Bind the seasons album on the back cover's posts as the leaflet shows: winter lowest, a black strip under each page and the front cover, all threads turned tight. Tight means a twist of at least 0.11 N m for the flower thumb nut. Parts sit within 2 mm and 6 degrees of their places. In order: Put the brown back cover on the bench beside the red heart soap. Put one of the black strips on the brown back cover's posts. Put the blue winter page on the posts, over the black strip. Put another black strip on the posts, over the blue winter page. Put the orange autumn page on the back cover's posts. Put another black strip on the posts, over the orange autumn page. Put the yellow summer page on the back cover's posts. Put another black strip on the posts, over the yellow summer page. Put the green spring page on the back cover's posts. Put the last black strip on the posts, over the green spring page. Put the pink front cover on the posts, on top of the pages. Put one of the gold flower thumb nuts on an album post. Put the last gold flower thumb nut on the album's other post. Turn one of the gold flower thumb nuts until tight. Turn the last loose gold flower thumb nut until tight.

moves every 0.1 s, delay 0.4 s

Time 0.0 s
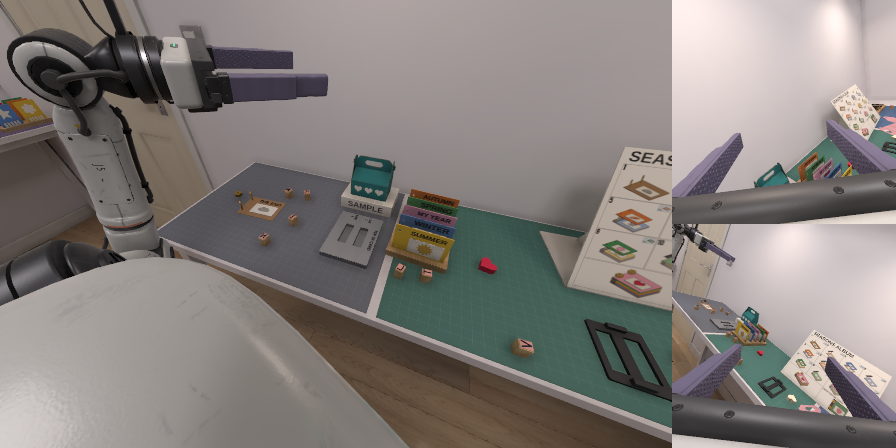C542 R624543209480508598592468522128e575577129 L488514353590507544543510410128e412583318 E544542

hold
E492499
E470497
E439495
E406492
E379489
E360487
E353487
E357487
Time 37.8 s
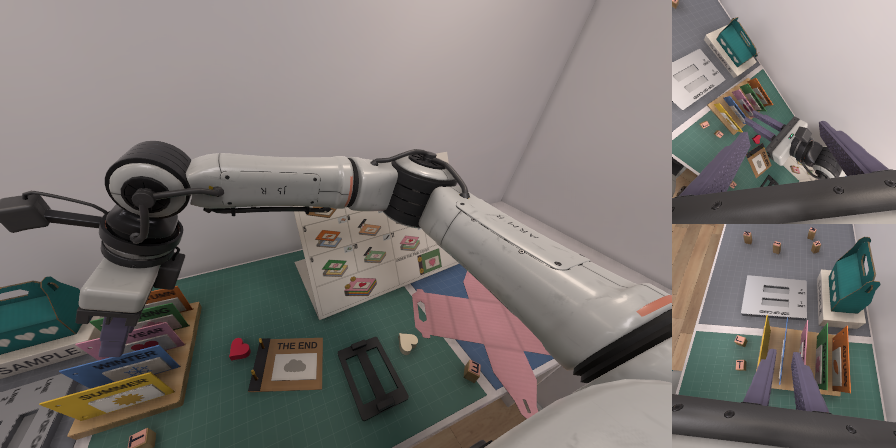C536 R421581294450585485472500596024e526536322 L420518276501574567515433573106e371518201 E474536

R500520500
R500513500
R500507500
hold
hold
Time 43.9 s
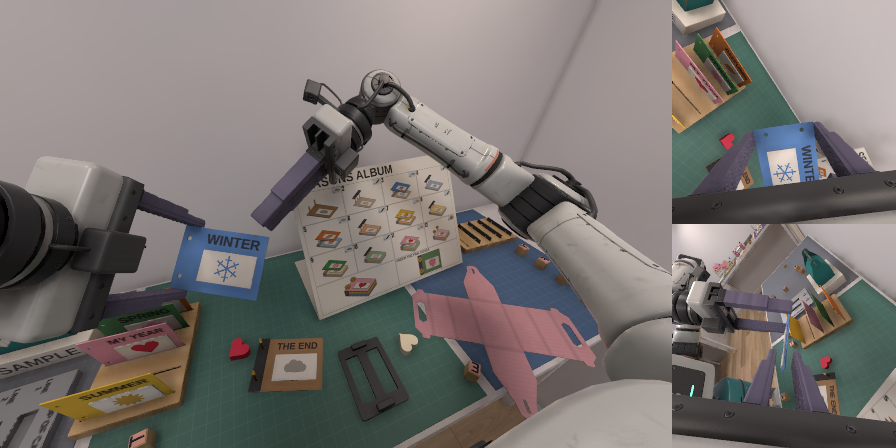C536 R475545322433555450508572569024e580541323 L445559312500573568515433573090e380511228 E474536

R555478527498522500500 L510514496492499499500e510495513
R557487530495520504500 L512516496490498499500
R558494533494519506500 L512517496490498499500
R557498534494519507500 L512518495489498499500
R556499534494519507500 L512517495489497499500
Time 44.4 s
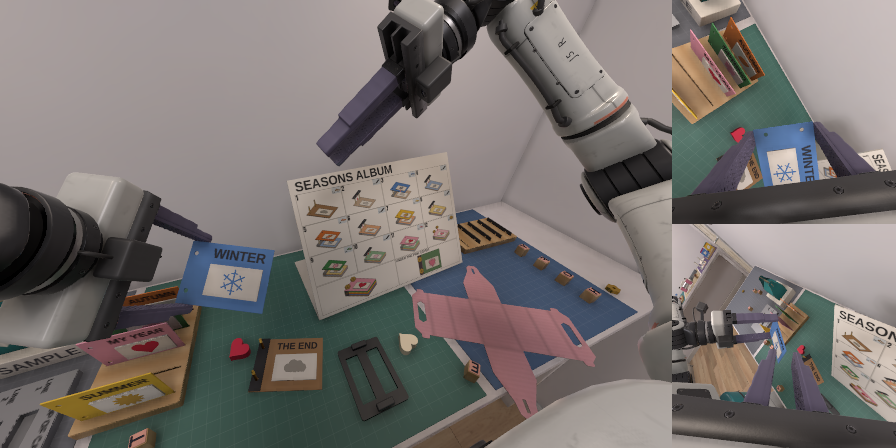C536 R499526331428567481543564564024e595531316 L447564310499580560513440579090e382511233 E474536

R557500534494519506500 L513517495489497499500
R557504535495518505500 L512518495490498499500
R556511534497516502500 L512518495490498499500
R554520533500514498500 L513518494489498499500
R550530531502511492500 L513517495489498499500
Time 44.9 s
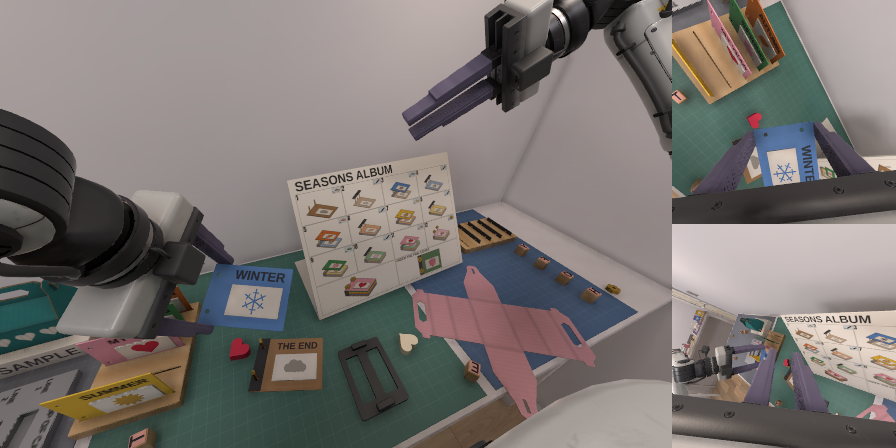C536 R530522348418557504554575537024e614535300 L454573307499590543508457590090e389510242 E474536

R545538527504507488500 L513517495489497499500
R539545524506504484500 L512517495490497499500
R535549522508502481500 L512516495490498499500
R532551520508500480500 L511517495491498499500
R532552520508500479500 L510519496492498499500
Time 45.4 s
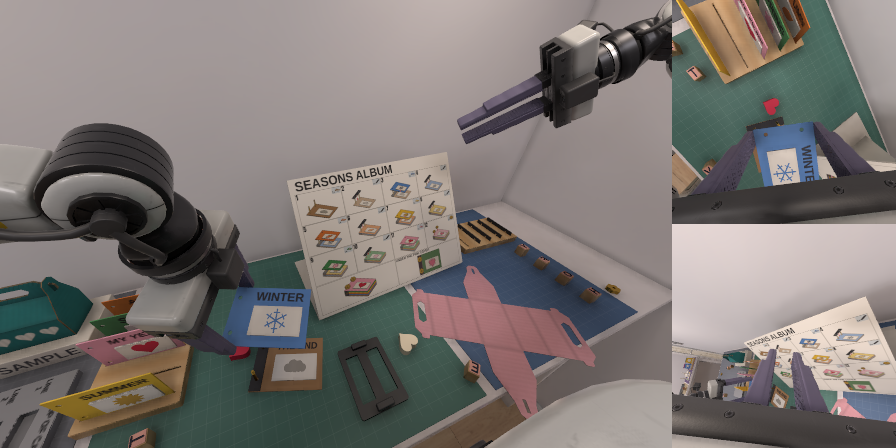C536 R563532368423559526564575518024e621537290 L461584304499598522503478598090e398514254 E474536

R533552520508500478500 L508519496493499499500
R533552520508499478500 L505519497495499499500
R532551520508499479500 L503517499
R532550520508500480500 L502515499499500500500
R530550517508500482500 L501512499499500500500
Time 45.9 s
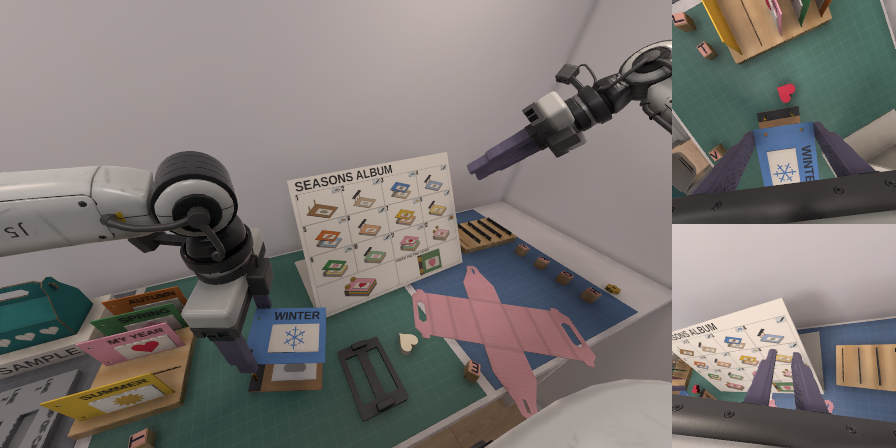C536 R580557378446576536584548525024e623537287 L467593302499600506499494600090e403519260 E474536

R522551513506500486500 L501510500
R514544508504500491500 L500508500
R506530504502500495500 L500505500
R502516501 L500502500
R500506500
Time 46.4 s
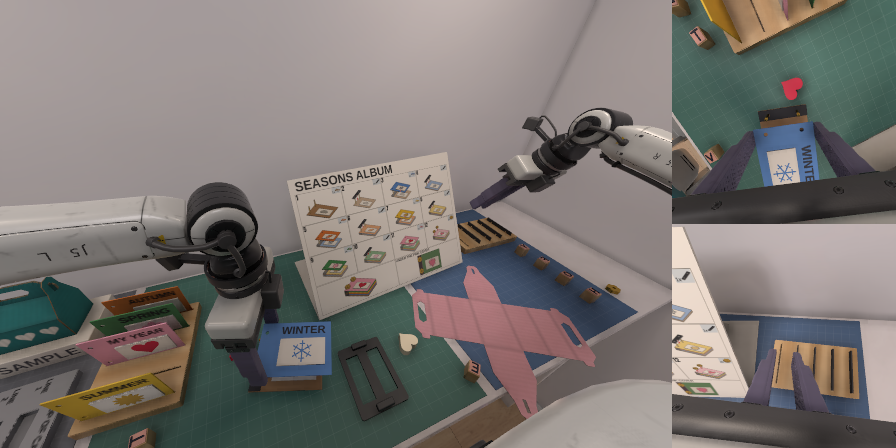C536 R598585389476585547595509531024e625537283 L469601301500600500498500600090e405524263 E474536

hold
hold
R499505500 L495501500
R499511500 L490502500
R498516500500500501500 L490503500500500501500
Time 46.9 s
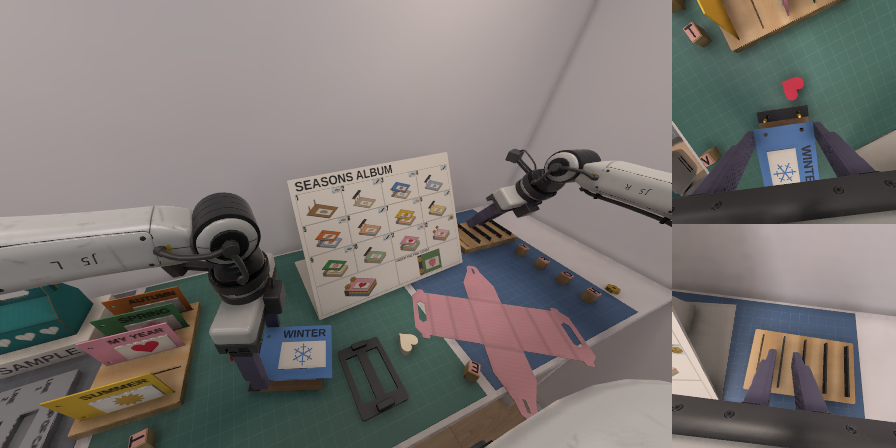C536 R602599391484585550595499531024e625538283 L469604301500600500498500600090e405525263 E474536

R499518501 L492504500
R500515501 L495505500
R499510500 L498505499
L500504499
L500504500
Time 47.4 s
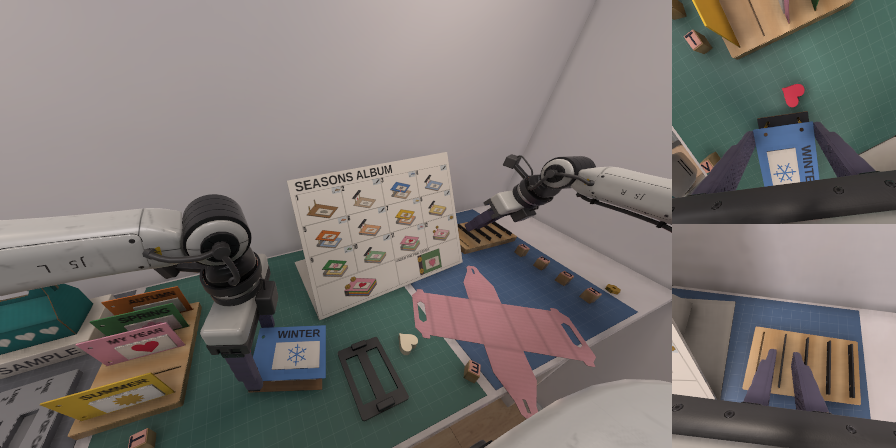C536 R601604391484585550595500531024e625538284 L466605301500600500498500600090e403525262 E474536

R500500500
hold
hold
R500500500500500500476 L500506500
L500511500
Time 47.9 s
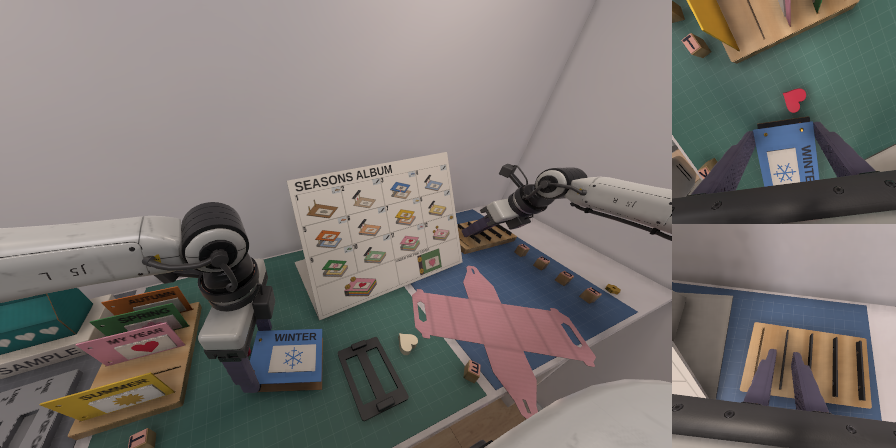C536 R601608391483585550595500531024e624539284 L464607301499600500498500600090e403526262 E474536

L500513500
L500512500500500500516
L500508500
L500503500
hold
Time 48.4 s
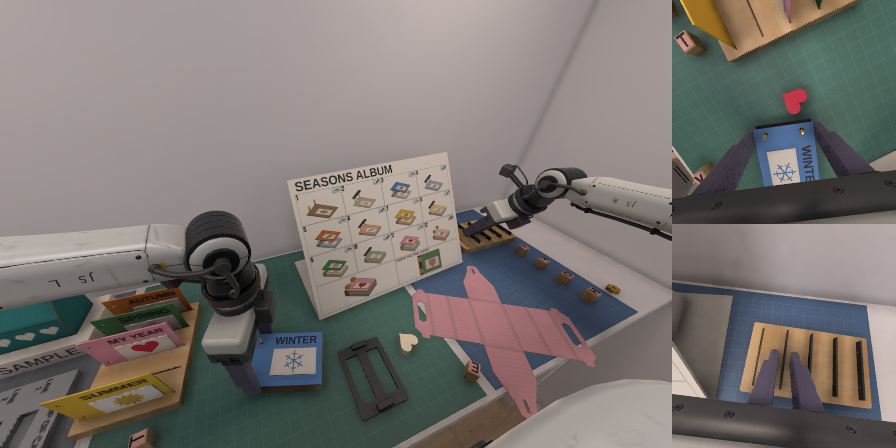C536 R601608391483585550595500531007e624539284 L465610301499600500498500600090e403528262 E474536

hold
hold
R500492500 L500497500
R500482500 L500495500
R499468499499499500500 L500491500
R498456498499497498500 L500487500
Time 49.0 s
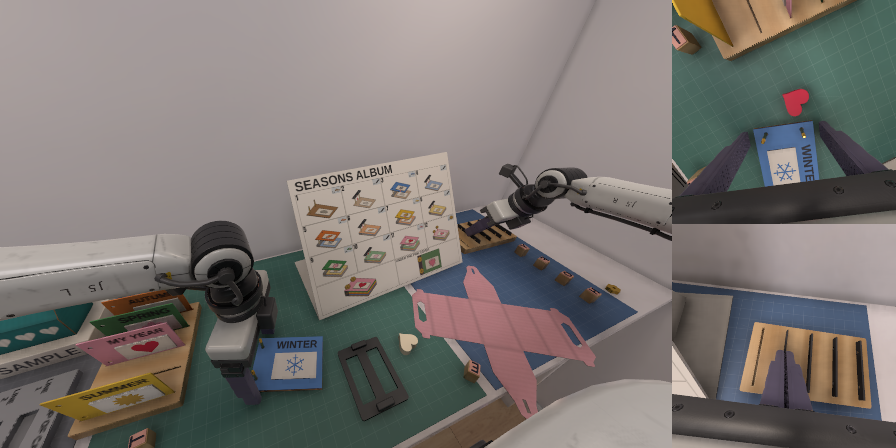C536 R601608391484585550595500531002e624539284 L465613301499600500498500600106e403530262 E474536

R494445493499491495500 L500481500
R489440488498484492500 L500477500500501499500
R486437486497481490500 L501473502500502497500
R486437486496480489500 L502472504499503495500
R485438485497479490500 L503471507500505493500
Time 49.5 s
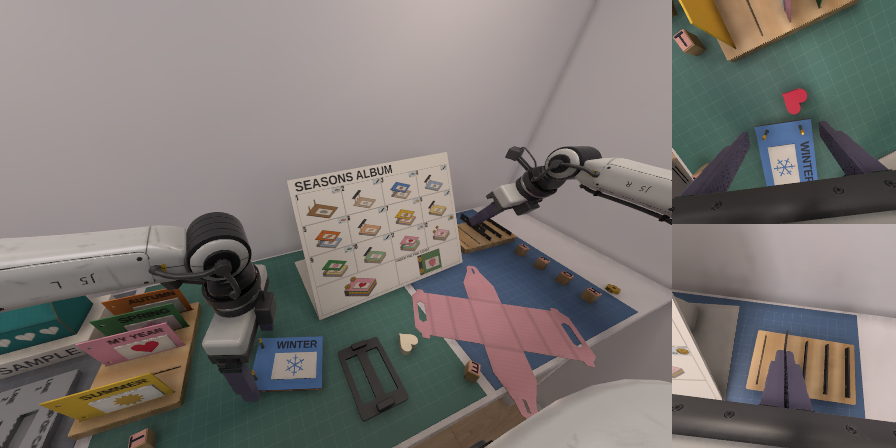C536 R600595391483586549594500533002e625538284 L465609301499600500498500600106e403528262 E474536

R481440483498478490500e476495532 L504472508500507491500
R473443480501475490500e478489527 L504472508500508490500
R464450478504473491500 L504471509500507489500
R453464475509471494500 L505471509500507489500
R444478473513470498500 L505471508500507490500
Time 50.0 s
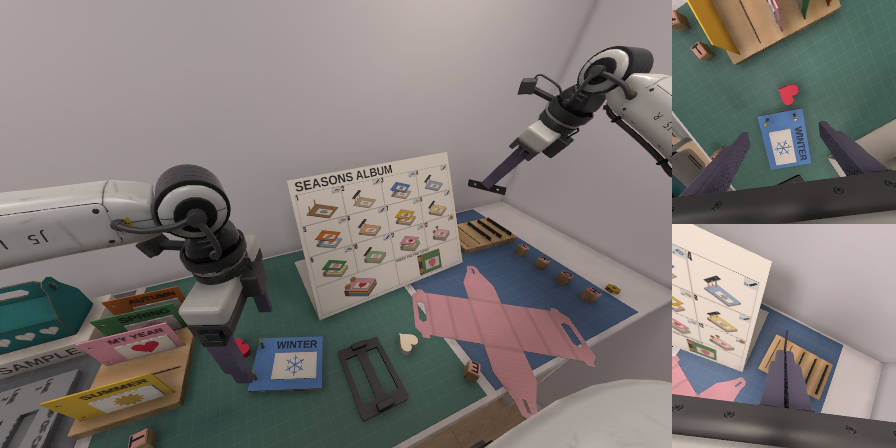C536 R594561383483590540576487563002e619539294 L465595303506600500503500600106e400523259 E474536

R439490471515470501500 L505471508500507490500
R436496470515471503500 L504471508500507489500
R434499470515471503500 L504471508500507489500
R434499469515470503500 L504471508500508490500
R434500468515470504500 L504471508500508490500
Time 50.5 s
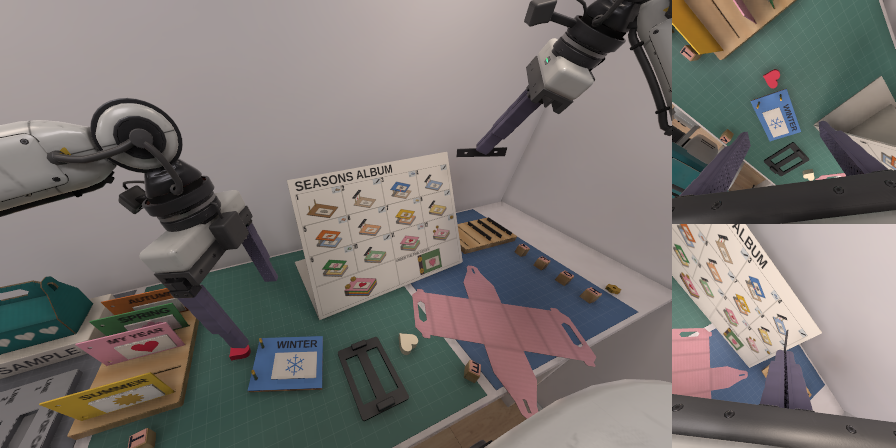C536 R572538371476588542534467588002e614535301 L468579307525597497517498599106e398523257 E474536

R435500467515470504500 L504471508500507490500
R437503464513470503500 L504470508500507490500
R439507462511470503500e495502506 L504470508500507490500
R443511461508470503500e492502509 L504471508500507489500
R448514460506471502500 L505473507500507490500
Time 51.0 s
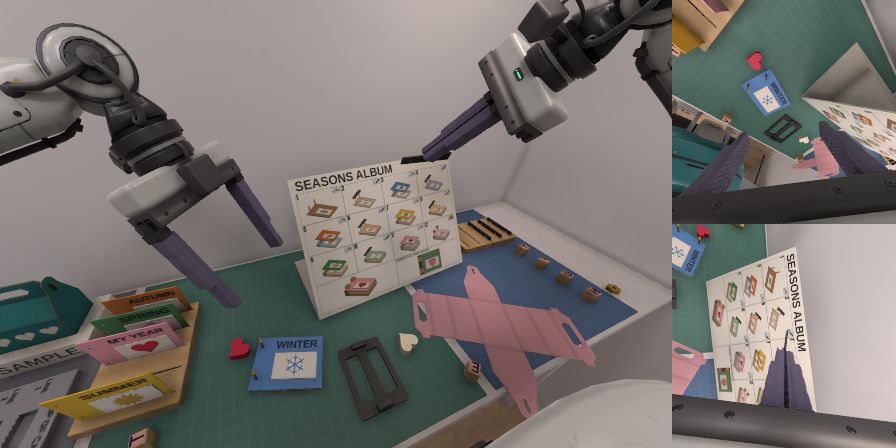C536 R537536354450573546487442580002e619537294 L470562311543590492530494595106e399523258 E474536

R451517459504472502500 L508481505500506491500
R454519458503472501500 L512490503500505493500
R458518461502474501500 L512500500500503495500
R464516466502477500500 L511507499
R475512475502484500500 L507507498
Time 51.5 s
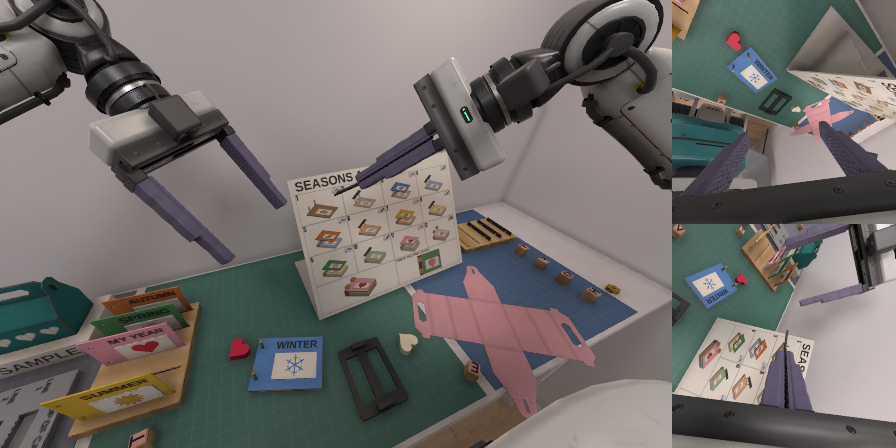C536 R506541334427564525453427550002e615539299 L472546316558580484541487590106e405521262 E474536

R486507485501490500500 L504505499
R494503493
R498501498 L501501500
R500500500500500500500
hold
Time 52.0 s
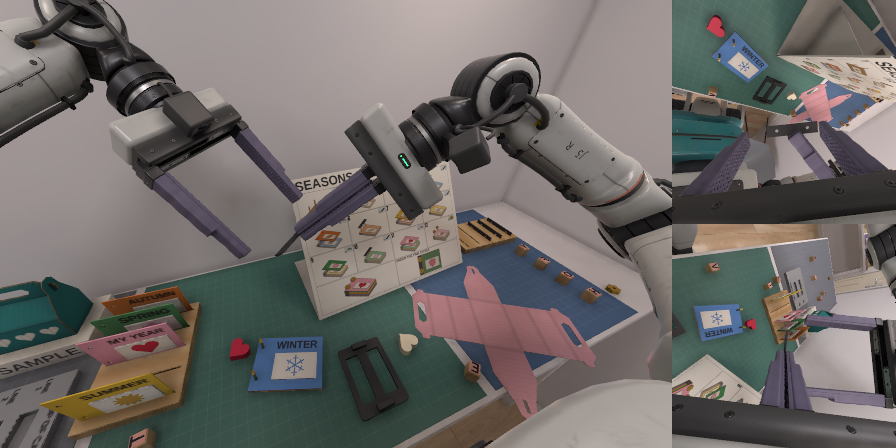C536 R485550315423563494437425522002e602545311 L478546316563575481545484588106e408523264 E474536

L500501499
L504505498
L508510497
L510512496500501500500
L510511496
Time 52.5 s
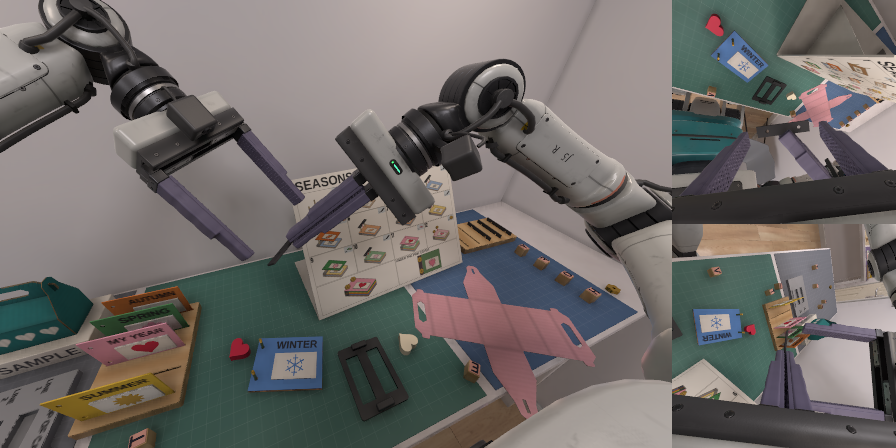C536 R484550313423563491436425519002e600545313 L478547316563575482545484588106e408524264 E474536

L507506498
L502502500500500499500
L500500500
L500500500500500500478
hold
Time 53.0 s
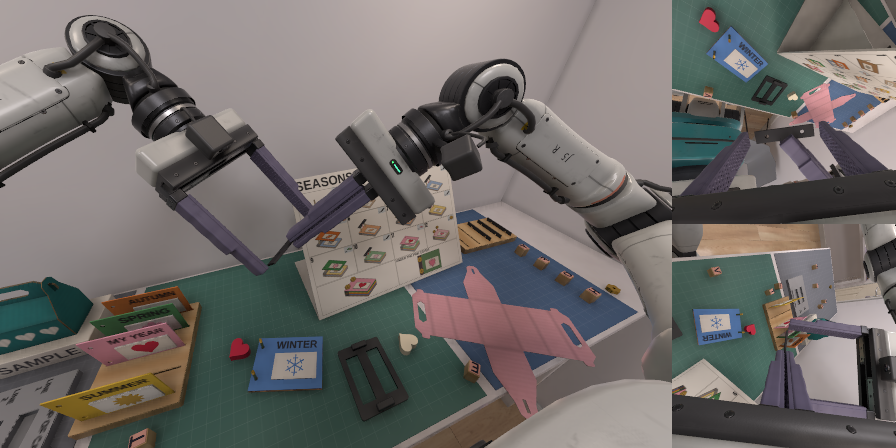C536 R484550313423563491436425519002e600545313 L483552314563575481545484588106e407526264 E474536

hold
hold
hold
hold
hold
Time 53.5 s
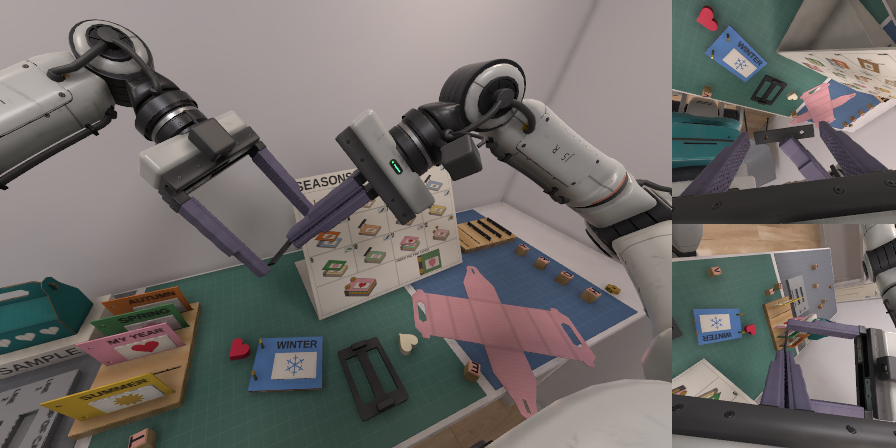C536 R484550313423563491436425519002e600545313 L483552314563575481545484588106e407527264 E474536

hold
R500500500500500500522
hold
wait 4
R500500500500500500476 L498503499
R502499500 L493508498500499501500
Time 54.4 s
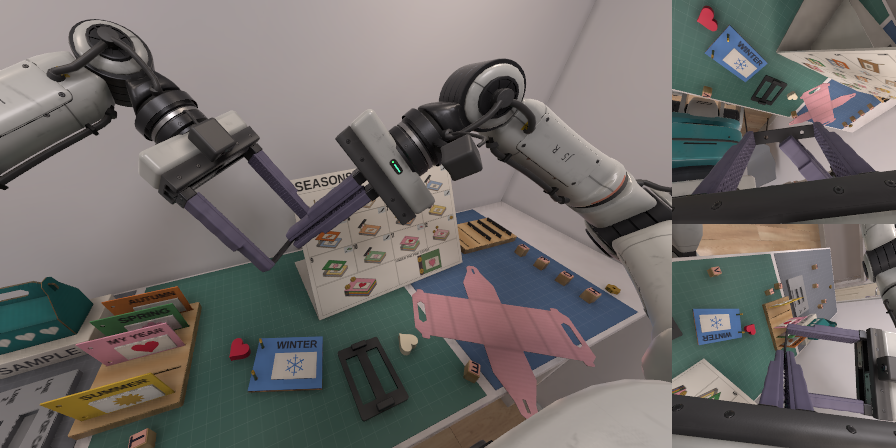C536 R484550313423563491436425519014e600545313 L483552314563575481545484588089e407527264 E474536

R504496500 L490516496500496505500
R507494501 L490523494500493510500
R511491501 L490532491500489516500
R514488502 L488539489500485520500
R516485502 L486543487500483523500
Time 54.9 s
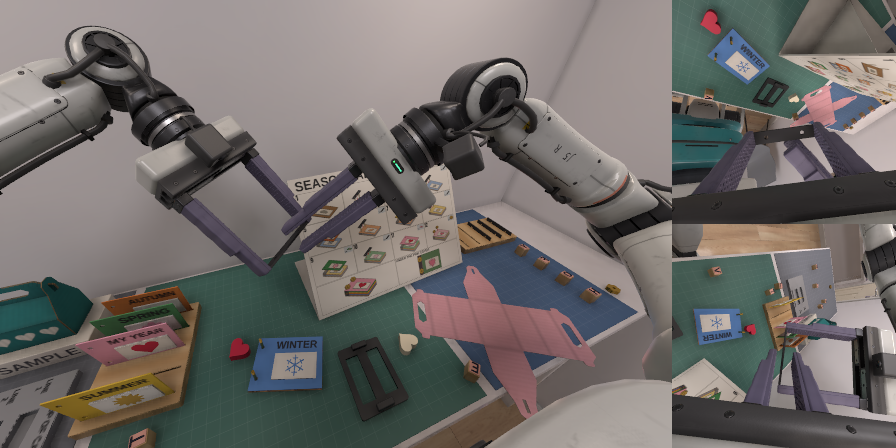C536 R485550313423563491436425519024e601545312 L481555313562577483543485589089e404528263 E474536

R516482502 L485545486500483524500
R516481502e507492495 L485544486500483524500
R513482501e505492496 L485543486500483524500
R510484501 L487543487500486520500
R508487501 L491544491500490514500
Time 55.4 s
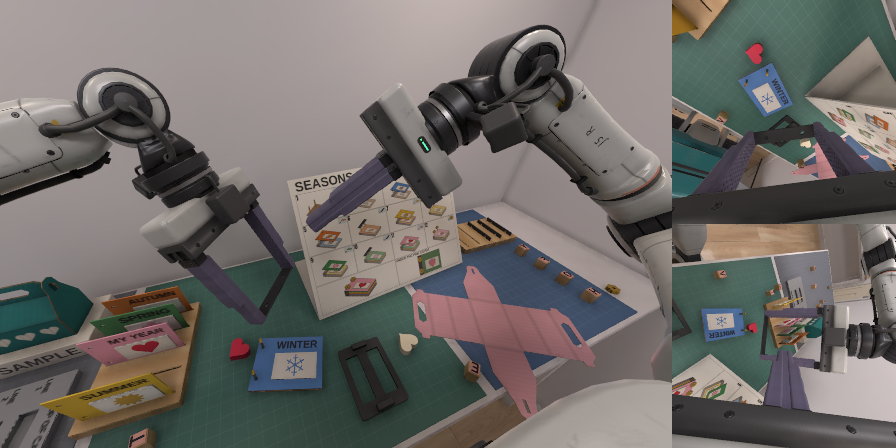C536 R492543314423563491436425519000e605543309 L474577307532595496521497598089e399523258 E474536

R506491501 L494538495499494508500
R504494501 L498526497499497503500
R502497501 L499514499500499501500
R500499500 L500506500
hold
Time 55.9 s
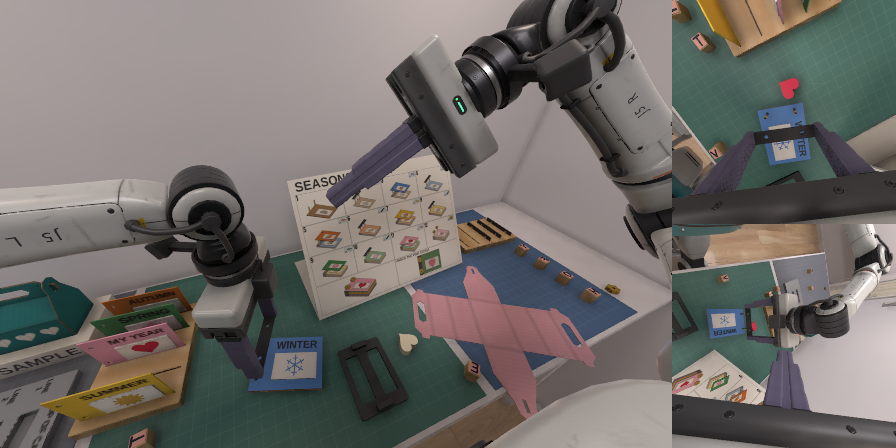C536 R497535315423563491436425519000e606540308 L468599301502600500499500600089e403521261 E474536

hold
hold
L496501500
L491502500
L490504499500500499500
L492504500
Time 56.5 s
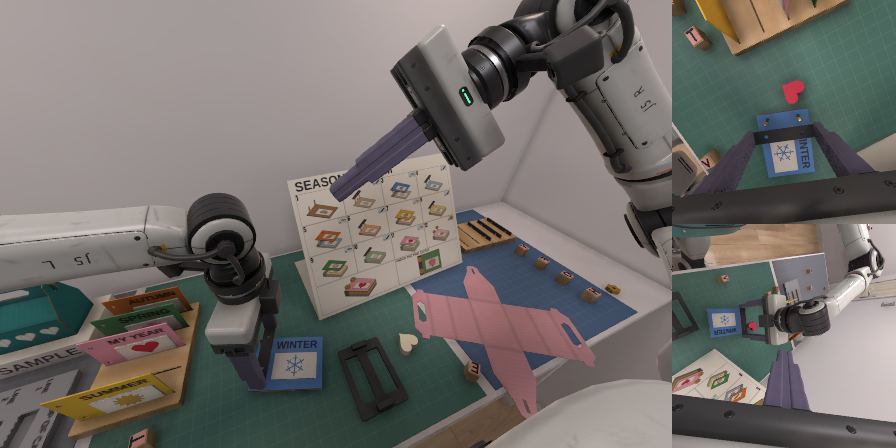C536 R498534315423563491436425519000e606540308 L468604301500600500498500600089e405524262 E474536

L496505500
L499505500
L500505500
L500504500
L500502500
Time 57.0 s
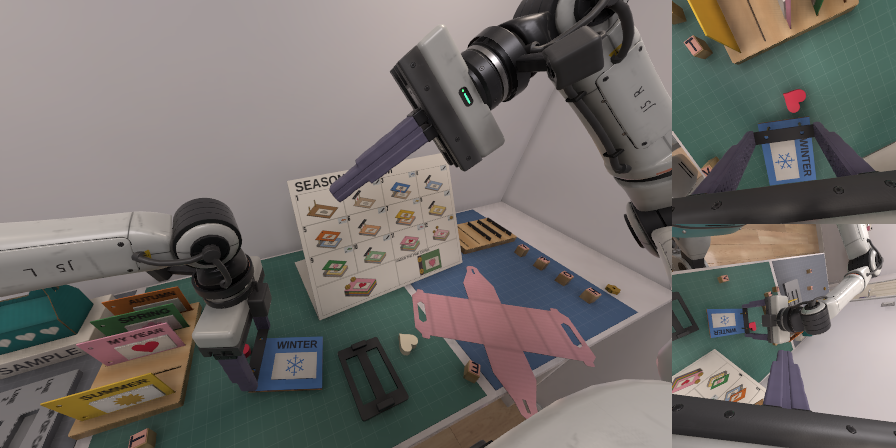C536 R498534315423563491436425519000e606540308 L464606301501600500498500600089e401525261 E474536

hold
hold
hold
L500505500
L500510500
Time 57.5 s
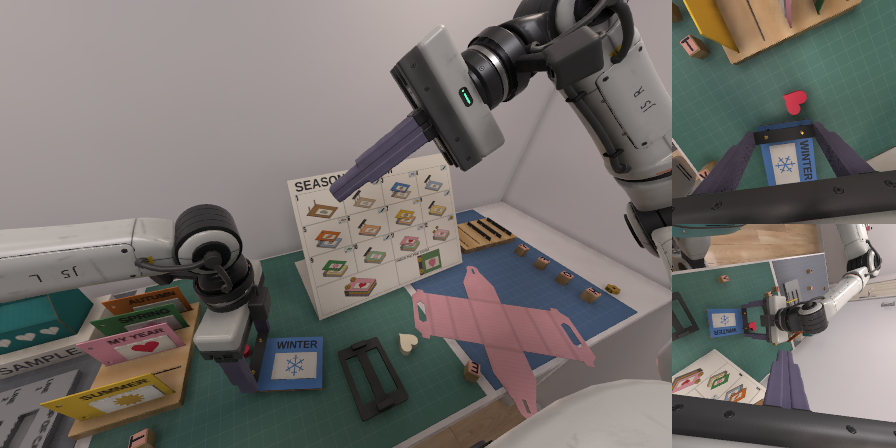C536 R498534315423563491436425519000e606540308 L464608301501600500498500600089e401526261 E474536

L500514500
L500518500500500500517
L500517500
L500505501
hold
hold
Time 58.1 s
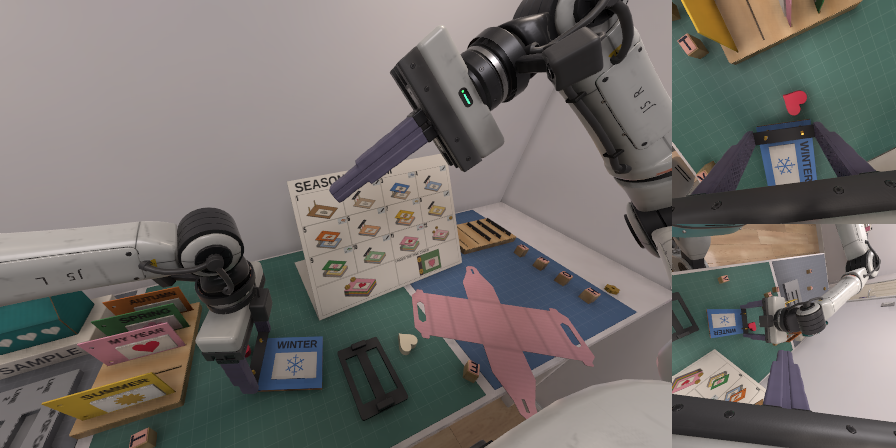C535 R498534315423563491436425519000e606540309 L464610301500600500498500600090e401527261 E474536

L500500500
hold
hold
hold
R494503501498502499524 L500494500
R485507502496504498500 L500487500
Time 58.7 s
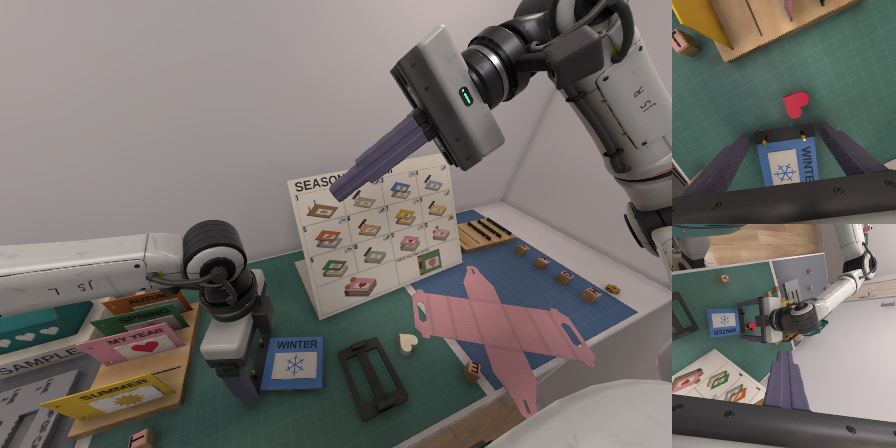C536 R498534315423563491436425519000e606540308 L464613301501600500498500600106e402529261 E474536

R471513503493507496500 L499476500
R460518505490511494500 L497466499502500500500
R453522506488513493500 L492457496508499500500
R450523506487514493500 L486453494514497501500
R449523505487515493500 L482451492517497501500
R449523506487515492500 L480451491518497501500
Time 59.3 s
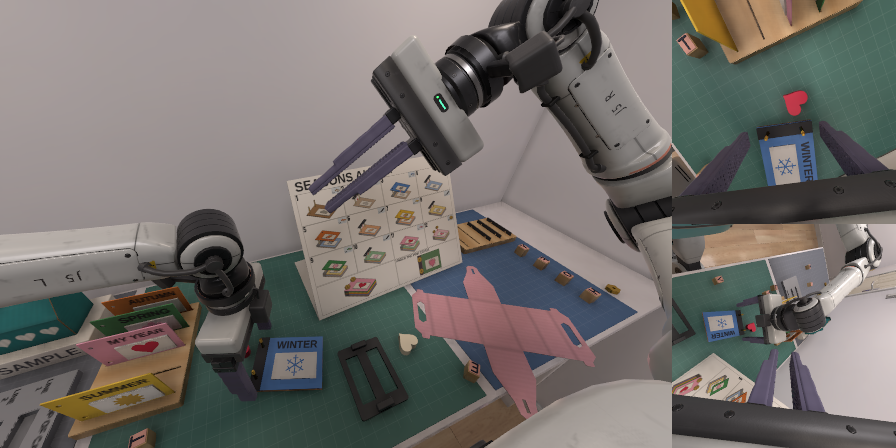C536 R491537316425565492435429527024e600540313 L463607301500600500498500600106e401526261 E474536

R449523506487514492500e450493512 L480451491519497502500e479474458
R449523506487514493500 L480450491519497502500
R450523506488515493500 L480449491519497502500
R450523506488515493500 L480449491518498502500
R449523505487515493500 L481449493515501502500
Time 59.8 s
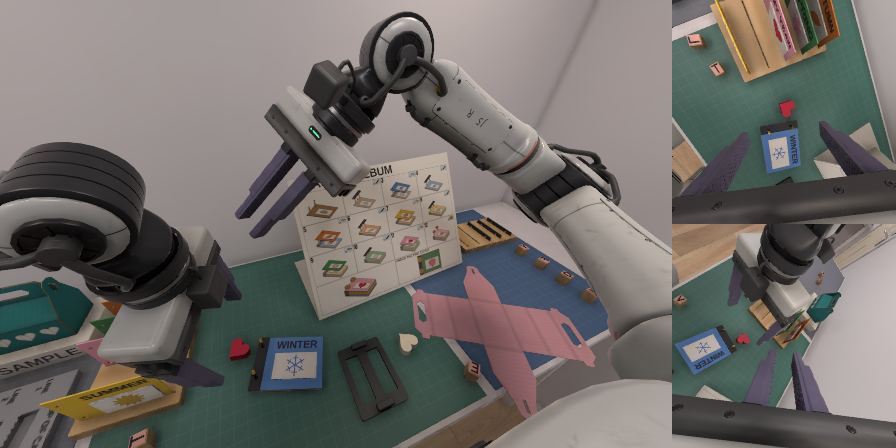C536 R465550319433574493437449559024e574538325 L456581297499597526494474596106e390512245 E474536

R449523506487515493500 L482449494512504503500
R449524506487515493500 L484451496509506504500e492497467
R451525505487514493500 L487452498507509504500
R459530504490512495500 L490456500504511505500
R470535504493509496500 L491463501502511505500
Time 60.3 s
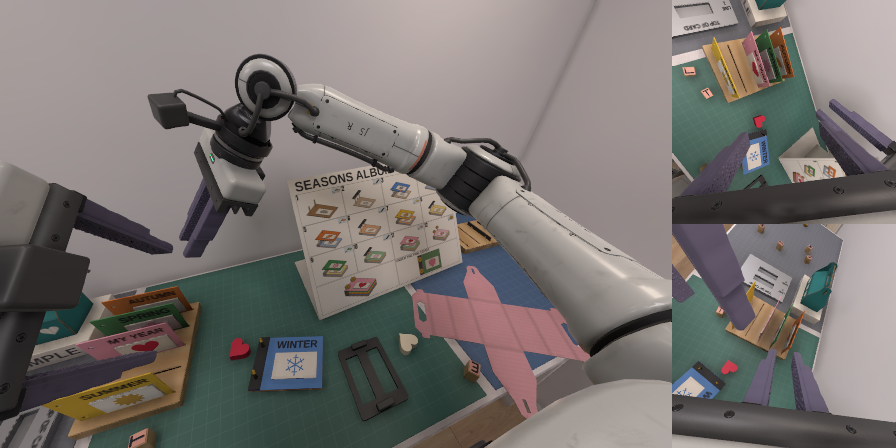C536 R437562322443581490451476584024e545536327 L445553293495581558492442581106e381504222 E474536

R484531503496505498500 L494474502501508504500
R494521502 L496484502500505502500
R499510501 L500492501500503501500
hold
hold
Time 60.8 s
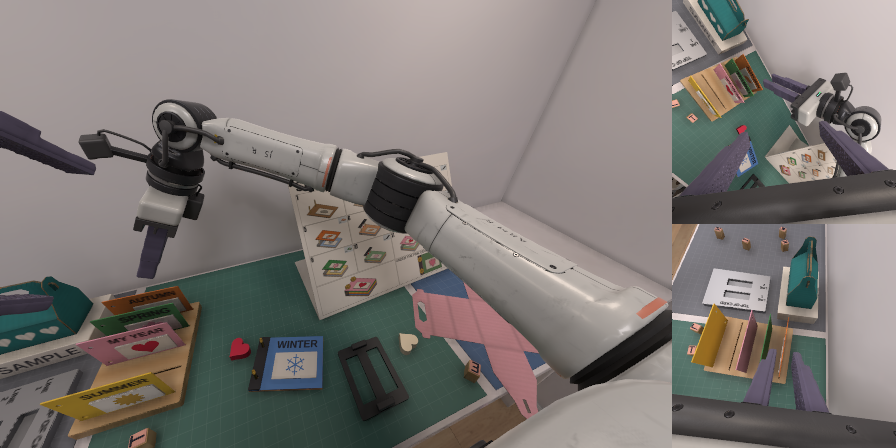C536 R413579324451586484470501596024e517539318 L438527292500574567512433573106e378503209 E474536

hold
R501507501
R501514501
R501519500
R501519500
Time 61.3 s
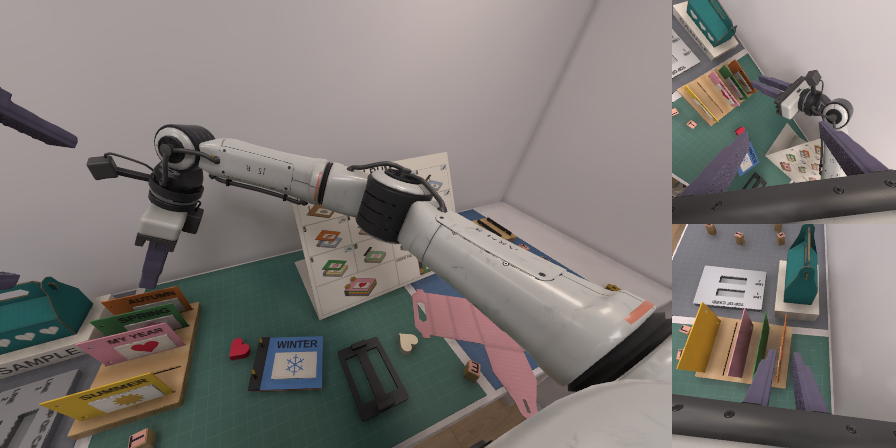C536 R412583324450585485471500596024e518540319 L437524292502574567516433573106e378503209 E474536

R501516500
R500511500
R500506500
hold
hold
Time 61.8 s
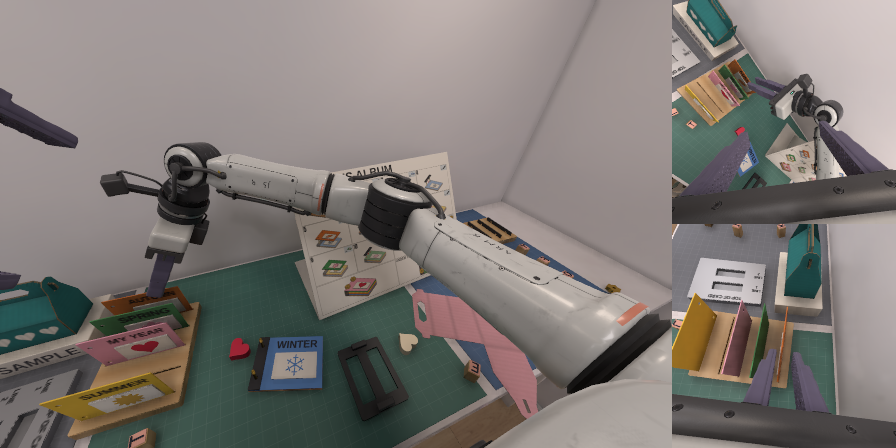C536 R413590324450585484471500596024e519544319 L437524292502574567515433573106e378503209 E474536

R500500500500500500476
hold
hold
hold
hold
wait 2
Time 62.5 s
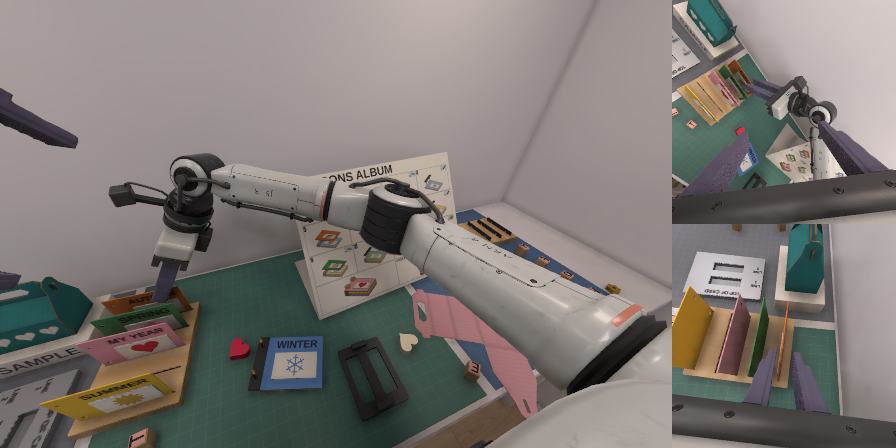C536 R413594325450585485471500596024e519546319 L437524292502574567515433573106e378503209 E474536

hold
R500492500 L500502501
R500481500 L501505502
R500467500 L503508504
R501457500 L505512506
R505449499498502500500 L506517508
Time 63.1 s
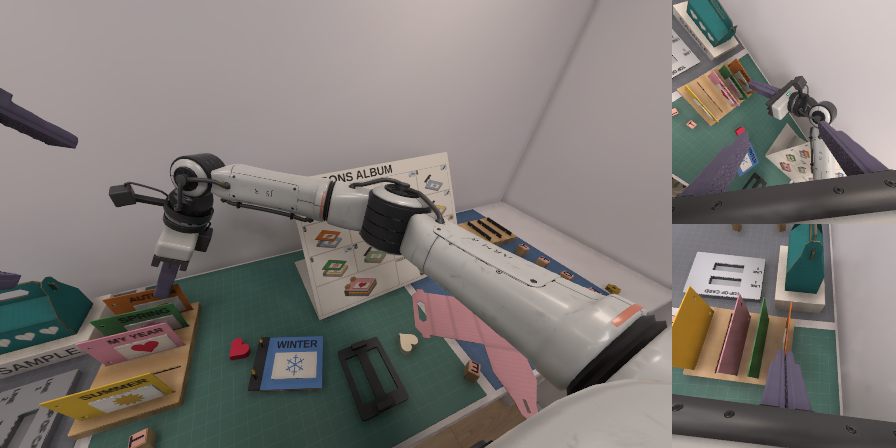C536 R413594325450585484471501596001e519546319 L437524292502574567515433573106e378503209 E474536

R513448497494503500500 L507520510
R531461495486506501500 L509524511e502500510
R547476492478509501500 L509525513
R557485492474510500500 L509526514
R558487491473510500500 L508526514
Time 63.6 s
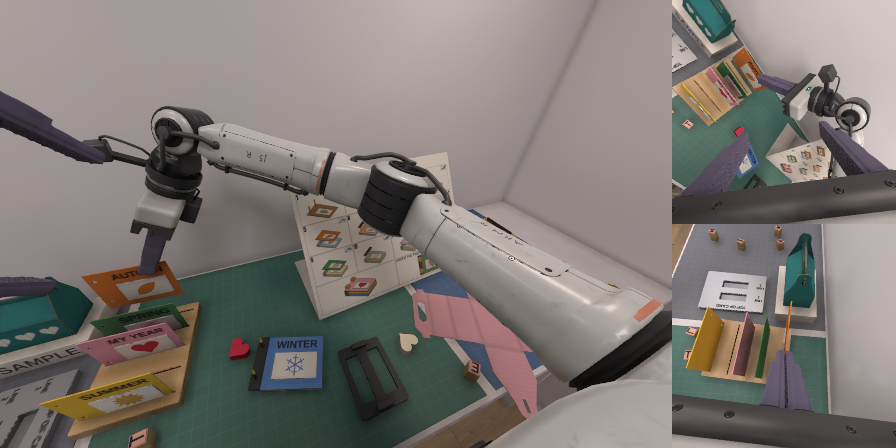C536 R414575324450585484472502596001e519536319 L439530295501574567516433573106e378504212 E474536

R558488490473510500500 L506523514
R557488491473510500500 L504520514
R553488492475510500500 L502517512
R546490493478508500500 L501513510
R533493495484505500500 L500508507
